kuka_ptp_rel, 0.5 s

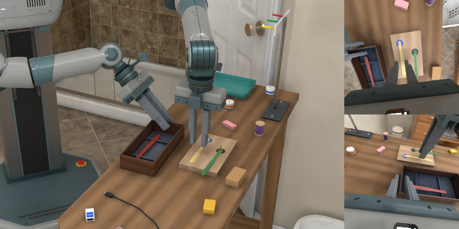R joints 61 -7 -81 81 -151 63 46, 642 302 38, 51 49 -71, 69 -72 0, 22. L joints 89 27 -106 48 100 -78 -28, 786 337 53, -2 2 -100, 73 68 0, 22. Torso joints 687. Camera 1903 -249 830, -80 36 -48, 40 92 2

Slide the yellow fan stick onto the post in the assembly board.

R: PTP_REL {A1 1.05, A2 3.75, A3 1.17, A4 11.06, A5 0.47, A6 7.15, A7 2.86}
L: PTP_REL {A1 4.36, A2 3.05, A3 -0.34, A4 6.92, A5 0.59, A6 -2.57, A7 3.48}
SET_torso({t1 2.4})
